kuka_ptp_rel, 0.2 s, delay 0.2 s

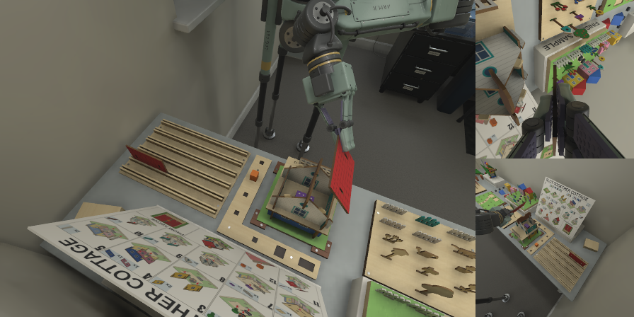R joints -92 110 66 137 116 92 141, 654 219 244, 62 56 -55, -10 75 65, 3. Torso joints 607. Base. Camera 1004 153 621, -50 -24 -83, -43 90 -1

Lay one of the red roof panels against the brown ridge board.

PTP_REL {A1 1.60, A2 0.00, A3 4.19, A4 1.26, A5 3.67, A6 0.19, A7 -1.18}
GRIP(0.0)
